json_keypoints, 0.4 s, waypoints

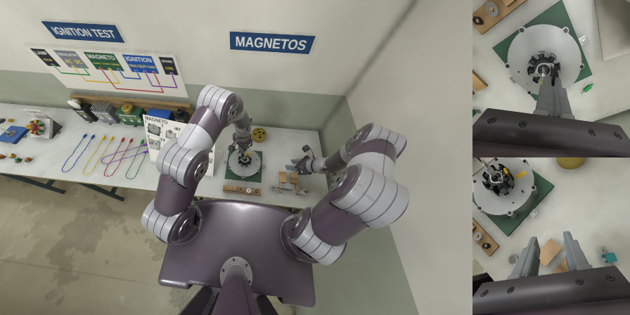R 428 -241 934, 39 48 -79, 77 -64 -1, 40. L 468 28 962, 0 -1 -100, 65 76 0, 3. Base. Camera 9 6 1688, 49 6 -87, 11 -99 0
{"right": {"points": [380.7, -298.6, 1028.2, 404.5, -222.0, 934.0, 450.8, -260.8, 933.5]}, "left": {"points": [468.1, 28.4, 1081.6, 475.6, 36.6, 961.6, 460.5, 18.8, 961.7]}, "base": [0.0, 0.0, 0.000]}

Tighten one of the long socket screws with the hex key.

{"left": {"points": [466.9, 28.5, 1080.7, 476.1, 27.3, 960.7, 456.2, 29.3, 960.8]}, "base": [-0.1, 0.0, 0.000]}
